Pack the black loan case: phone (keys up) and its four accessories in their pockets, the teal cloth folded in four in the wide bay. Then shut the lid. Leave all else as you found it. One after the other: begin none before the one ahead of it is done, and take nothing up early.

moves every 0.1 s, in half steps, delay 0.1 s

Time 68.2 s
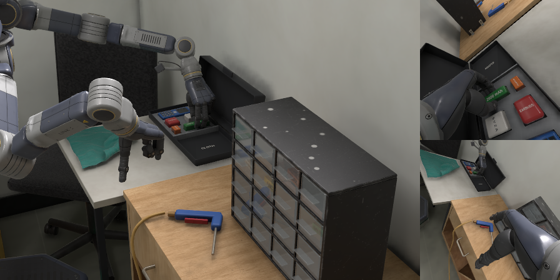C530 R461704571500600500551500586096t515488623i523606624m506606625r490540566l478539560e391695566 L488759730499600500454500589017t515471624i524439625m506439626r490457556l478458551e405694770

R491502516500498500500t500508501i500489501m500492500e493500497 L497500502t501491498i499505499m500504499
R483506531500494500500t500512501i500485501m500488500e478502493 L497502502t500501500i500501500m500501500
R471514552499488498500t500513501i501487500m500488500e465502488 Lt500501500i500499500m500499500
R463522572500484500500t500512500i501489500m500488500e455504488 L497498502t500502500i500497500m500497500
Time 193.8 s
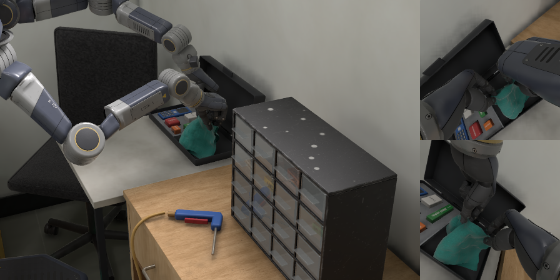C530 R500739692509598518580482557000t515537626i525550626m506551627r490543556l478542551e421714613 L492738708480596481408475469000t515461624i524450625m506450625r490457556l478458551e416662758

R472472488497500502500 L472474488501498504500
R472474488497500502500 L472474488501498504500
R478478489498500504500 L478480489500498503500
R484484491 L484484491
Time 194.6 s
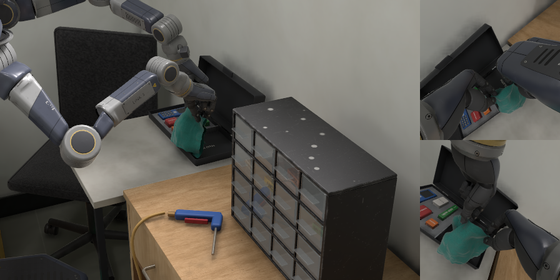C530 R493732688507599515581486557000t515537626i525550626m506551627r490543556l478542551e420714610 L485730704478596481410473467000t515461624i524450625m506450625r490457556l478458551e415658759

hold
hold
hold
R499498498498498501500 L493500497500496500500
R498500497498494501500 L491502494498492501500
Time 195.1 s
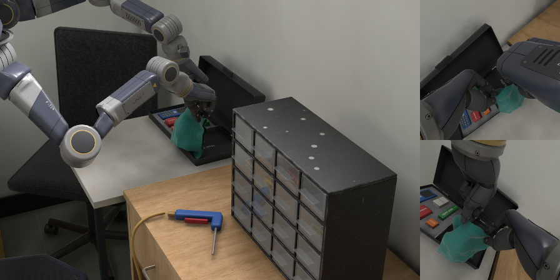C530 R493732688506599515581486557000t515537626i525550626m506551627r490543556l478542551e421714610 L485731704478596481410473467000t515461624i524450625m506450625r490457556l478458551e415658759

R498500497498490501500 L486504488500488503500
R498500494497486502500 L483506483498484504500
R497500492496484505500 L482506481498482504500
R496500491496482505500 L480508482498482504500e504498485
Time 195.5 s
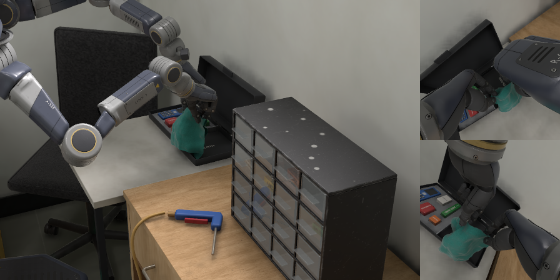C530 R493733687504599514577488563000t515537626i525550626m506551627r490543556l478542551e421713610 L482732701478595478413470460000t515461624i524450625m506450625r490457556l478458551e415658758

R495504493497482502500 L483514485497486502500
R497508495496486501500 L488516489496490501500
R497514500494492499500 L492520496
R500520503495496496500 L494524499496498498500
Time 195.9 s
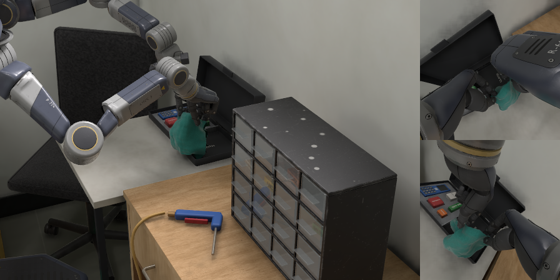C530 R492734685500599511568492573000t515537626i525550626m506551627r490543556l478542551e422711609 L479735698479594473419468451000t515461624i524450625m506450625r490457556l478458551e416659756

R500520503495498496500 L496522501495500496500
R497516502496500498500 L497518502495500496500
R497508502
L497502502
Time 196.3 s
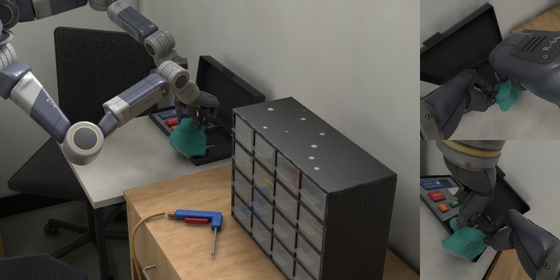C530 R492738686502600507567493574000t515537626i525550626m506551627r490543556l478542551e422712610 L479739697481593470419468452000t515461624i524450625m506450625r490457556l478458551e416661757

L498498501
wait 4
R499496498
L497498502
hold
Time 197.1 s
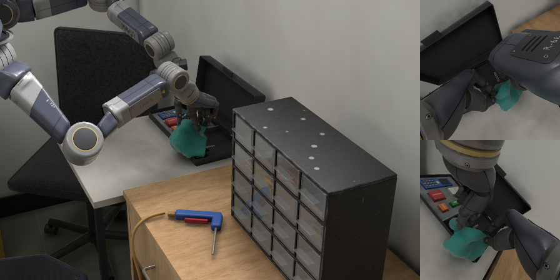C530 R492738685502600507567493574000t515537626i525550626m506551627r490543556l478542551e422712610 L479740698481593470419468452000t515461624i524450625m506450625r490457556l478458551e416662758

L498498501
hold
R501498502502502499500 L500498503500502500500
R504498502502504499500 L507496507503504500500
R508498504503506498500 L516494513504508499500
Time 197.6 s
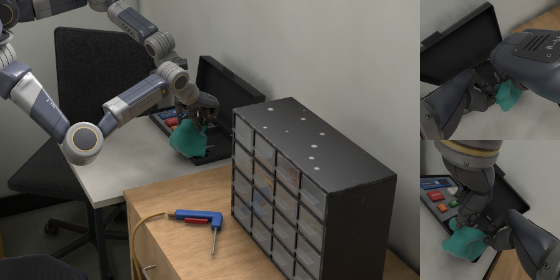C530 R493738686502600508568493573000t515537626i525550626m506551627r490543556l478542551e422712610 L480739698481594471418468453000t515461624i524450625m506450625r490457556l478458551e416662757

R513498508506510498500e505496504 L520492515506510498500
R517500510507512500500 L524492517505512497500
R518502512506512498500 L525494519505512497500e505502489
R517508515505510497500 L524500520503510498500e505504489
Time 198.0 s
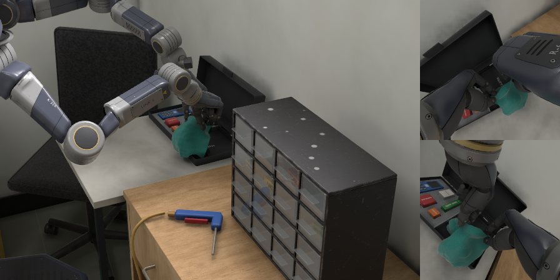C530 R497738687503599512573489567000t515537626i525550626m506551627r490543556l478542551e422712611 L485738702480595475414471458000t515461624i524450625m506450625r490457556l478458551e416662757

R517512515507510495500 L523504518502510496500
R517512515507508495500 L524508520502508496500
R517514515505508497500 L524510520501508494500
R517514515504506495500 L523512518501508494500
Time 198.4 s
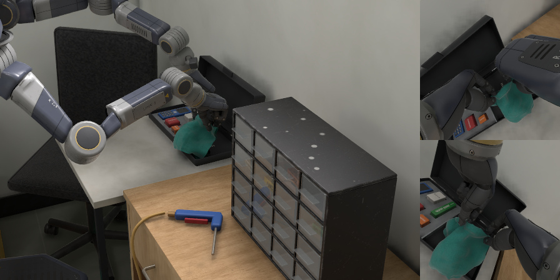C530 R502742691507598516578484561000t515537626i525550626m506551627r490543556l478542551e423713614 L491740706481596479410474464000t515461624i524450625m506450625r490457556l478458551e417665756

R514516512504504495500 L520514518502506496500
R511516512504504495500 L516516516502504496500
R512516511504504495500 L515516514502504496500
R512516511504502495500 L515516514502504496500
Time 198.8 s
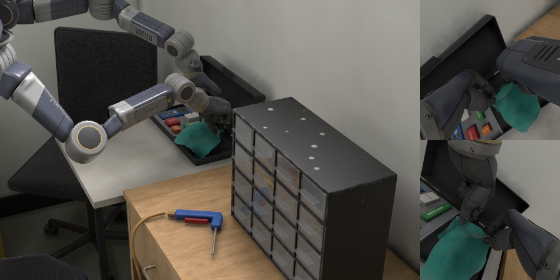C530 R505745694511598519579480558000t515537626i525550626m506551627r490543556l478542551e422714616 L496743709482596481409477467000t515461624i524450625m506450625r490457556l478458551e417667755

R512518511502502496500 L515518514500502497500
R511516509502502496500 L514518512500502497500
R508512509502502496500 L512514511500502497500
R505508507 L506510508
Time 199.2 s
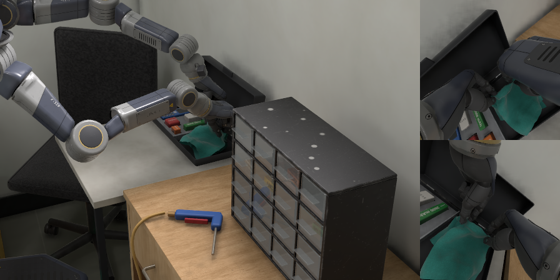C530 R508749696514597520579477557000t515537626i525550626m506551627r490543556l478542551e422715619 L499748712483597482407478469000t515461624i524450625m506450625r490457556l478458551e417671754

R502502503502500499500 L501502504
hold
R497498500
hold
hold
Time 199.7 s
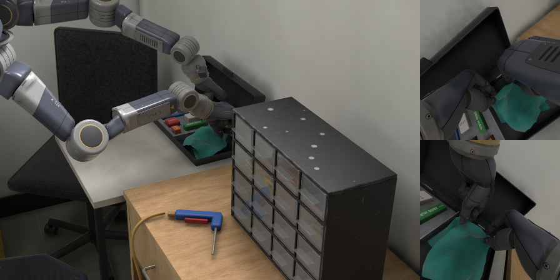C530 R509750697515597521579476556000t515537626i525550626m506551627r490543556l478542551e422715620 L500748713484597482407479469000t515461624i524450625m506450625r490457556l478458551e417672753

R500504503502500499500 L498504501502500496500
R501512504502500496500 L498508504503500493500
R502516506502500496500 L499516506505498489500
R500518507502500496500 L500520507506498488500e500500497
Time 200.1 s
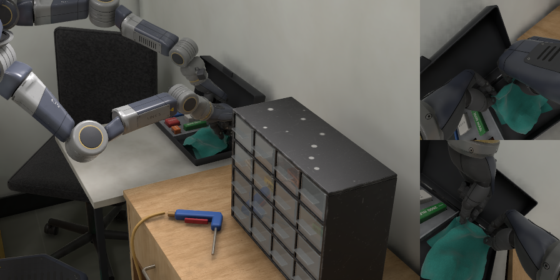C530 R509752697516596522579474556000t515537626i525550626m506551627r490543556l478542551e422716620 L501750713487598483407483469000t515461624i524450625m506450625r490457556l478458551e417673754

R503518508504500495500 L500520507506498488500
R503518508504500495500 L501518509506500488500
R505516507504500495500 L501518509506500488500
R505514507504500495500 L503516508506502491500
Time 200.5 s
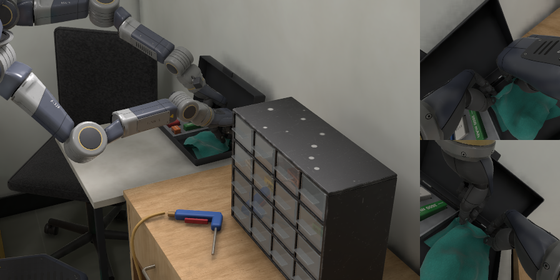C530 R511756699519595525578470555000t515537626i525550626m506551627r490543556l478542551e421718622 L502755715496599488406492467000t515461624i524450625m506450625r490457556l478458551e417673754

R505512507504500495500 L503514508505502494500
R502508506504498495500 L503512508504502495500
R500504503
hold
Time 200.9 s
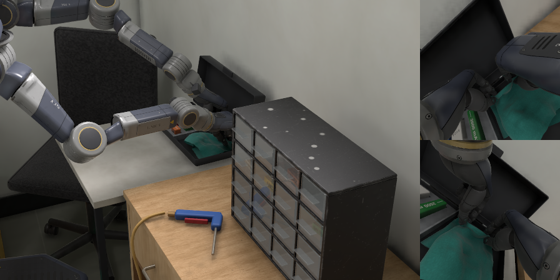C530 R512758700522594527576466555000t515537626i525550626m506551627r490543556l478542551e420718623 L503758717501600491405498468000t515461624i524450625m506450625r490457556l478458551e417674753

L497498502
hold
Rr499500500
R497498500t501508497i498498499m500498497r499499502l500499501 L496498501t501495498i499501500m500500499r500501502l500501501
R494496499t500499498i500509501m500506498r500499504l501498506 L494496499t501503500i500492501m500493500r500501504l501502506
R493494497t500493499i500510500m500512499r500498508l500499506 L493494497t500508500i500486501m500488500r500504507l501502505
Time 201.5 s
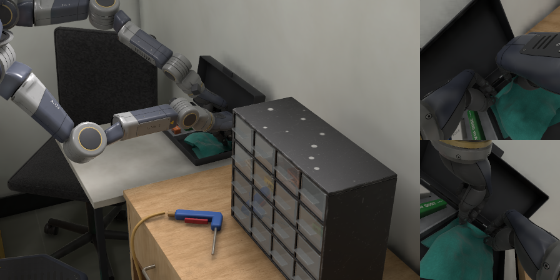C530 R512758700522594527576466555000t515538625i524552626m506552626r490542557l478541551e420718623 L503758717501600491405498468000t515461624i524449626m506449625r490457557l478459552e417674754

R491494497t500492500i500514501m500511500l501498506 L492494496t500509500i500488499m500489500r500502507l500501503
R492496499i499507499r500499505 L492494496t500506500r500501505l500500502
R494494499i499502499m500502500r500500502l501499503 L494494499i500497499r500499503
R494484499r500500502 L496488501r500500502l501500502
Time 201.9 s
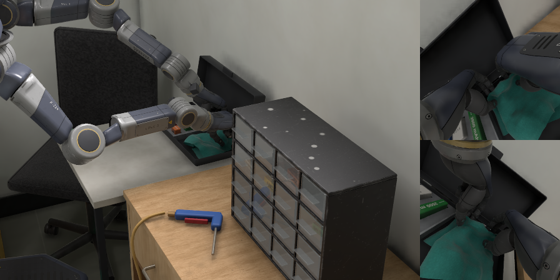C530 R511758700522594527576466555018t515531625i524564626m506563625r490540565l479539559e419719622 L502757716501600491405498468017t515469624i524437625m506437625r490460565l478461557e417673754

R492474496r500500501 L494480499
R490464492e504492485 L494474499l500500502
R484460487498498501500 L493472500502500499500
R474464469497492502500 L490468500l500500501e499476506
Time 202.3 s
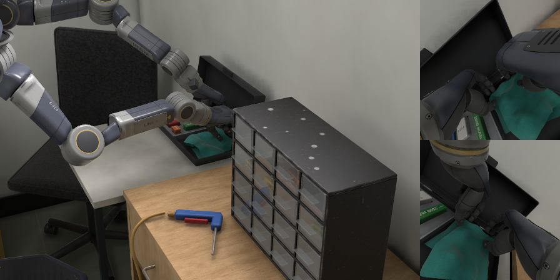C530 R509751698522594527576466556018t515530625i523563625m506563625r490540566l479539560e419719619 L501752716501600492405498468018t515470624i524437625m506437625r490460566l478461559e416670756

R464474452495488503500 L486466498502500499500e499472508
R458480439492486503500 L478464496504502495500e495470513
R455482436492486503500 L469466497507504493500e491464518
R457484438492486506500 L467470501508504494500
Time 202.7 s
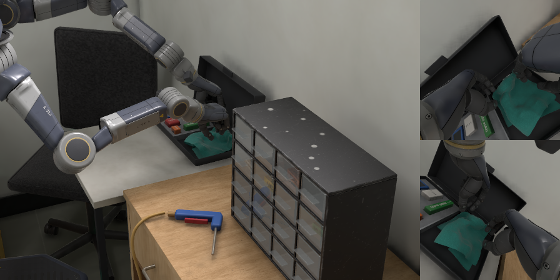C530 R502747688518595525572470563018t515530625i523563625m506563625r490540566l479539560e416719611 L498746716504600494405502469018t515470624i524437625m506437625r490460566l478461559e416664758

R459484445493486505500 L471472501507504495500
R469490458495490503500 L476480500505504497500
R481492472497494502500 L481484501
R491496487497496502500 L488490501502502499500
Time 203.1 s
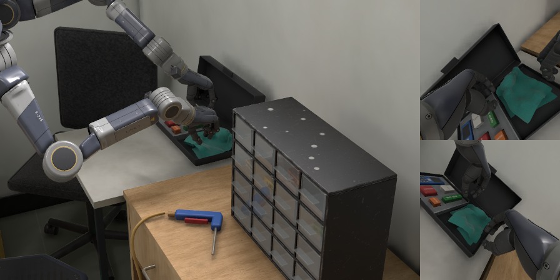C530 R494744676514597522567475570018t515530625i523563625m506563625r490540566l479539560e410721603 L492740716507600498404506472018t515470624i524437625m506437625r490460566l478461559e414657762

hold
hold
L498500501
Rt500496500i500504500m500504500
R497502500502496499500t500489500i500511500m500511500
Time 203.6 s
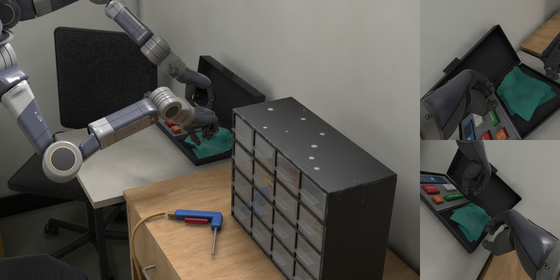C530 R494744676513597521566476571018t515530625i523563625m506563625r490540566l479539560e410720602 L492740716507600499404507473018t515470624i524437625m506437625r490460566l478461559e413657762

R500504497504490499500
R507508495509482499500
R510512493512474496500
R510516493514470495500
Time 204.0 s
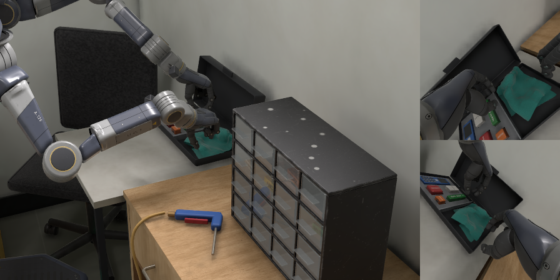C530 R495745675511596527558472576040t515520625i523574625m506574625r490540566l479539560e410720603 L492740716507600499404507473018t515470624i524437625m506437625r490460566l478461559e413657762

R511516492514468495500
R511516492515468497500
R511516492517468496500
R511516492515466494500
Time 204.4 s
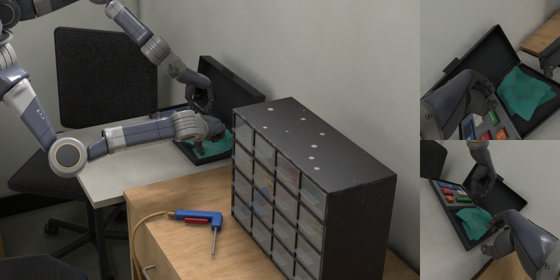C530 R497749674506592538541463583040t515519625i523574625m506574625r490540566l479539560e414718605 L492740716507600499404507473018t515470624i524437625m506437625r490460566l478461559e413657762

R513516494515468494500
R511514495514472495500
R508512494509476496500
R505508497508482497500
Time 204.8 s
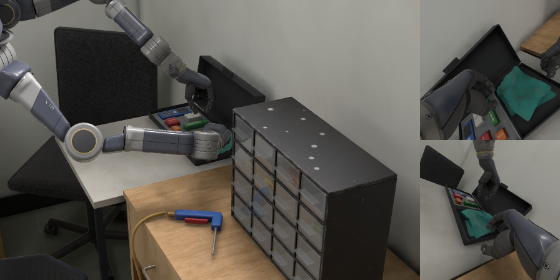C530 R500752673499587549519452585040t515519625i523574625m506574625r490540566l479539560e424711613 L492740716507600499404507473018t515470624i524437625m506437625r490460566l478461559e413657762

R499504498506488498500
R494502499502494499500
hold
hold
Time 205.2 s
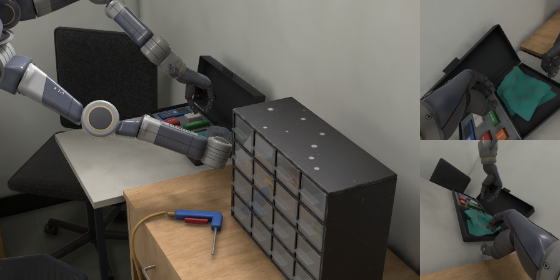C530 R501754673496585553510447585040t515519625i523574625m506574625r490540566l479539560e432702621 L492740716507600499404507473018t515470624i524437625m506437625r490460566l478461559e413657762

hold
hold
R495498496499498496500t500505500i500496500m500496500 L510502490502498496500t500505500i500495500m500495500
R494496492499496491500t500506500i500490500m500490500 L525506480504496492500t500511500i500489500m500489500
R494496485498494487500t500506500i500495500m500495500 L544512462507496485500e524528437
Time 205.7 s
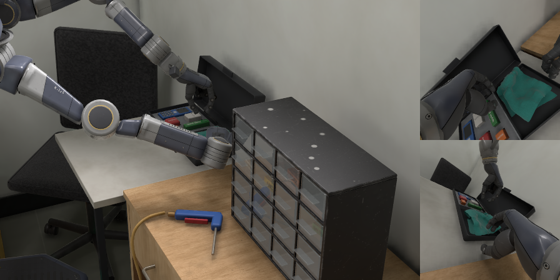C530 R501754672496585553509448585038t515520625i523573625m506573625r490540566l479539560e432701621 L493740716509600500404508473021t515471624i524435625m506435625r490460566l478461559e414657761

R492498479497492482500t500505500i500495500m500495500 L561516450509494482500e529540412
R490498475498492480500t500501500i500499500m500499500 L558520450509494482500e522546412
R490498478497492478500t500504499i500497499m500497499r500500499l500500499 L549524461509496484500
R491498484497494482500t500503500i500498500m500498500r500500499 L530532479505498489500
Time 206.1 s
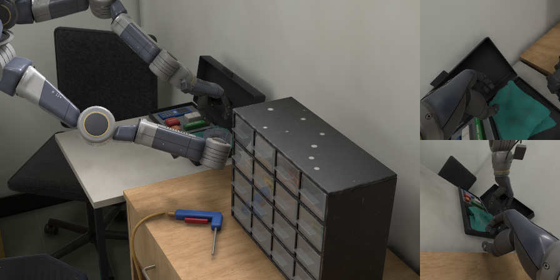C530 R501754668504586551498449586024t515527625i524566625m506566625r490540566l479539560e429705616 L505744706519598506407520470040t515480624i524426625m506426625r490460566l478461559e419665745

R494496492498496490500t500504499i500498500m500498500 L514538495503498493500
Rt500507498i500497499m500497499r500500497l500501498 L505538504e496548488
R496498501t500499500i500501500m500501500r500500501l500500501 L502534503
Rt500497501i500501501m500501501 L500526503
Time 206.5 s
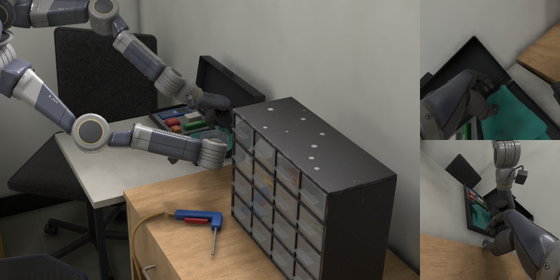C530 R500754665511586550490451587016t515532623i523563625m506563625r490540565l479539559e427707613 L510752704524597509409526469040t515481624i524426625m506426625r490460566l478461559e419674738

L497518500
L497510502
hold
L497498502
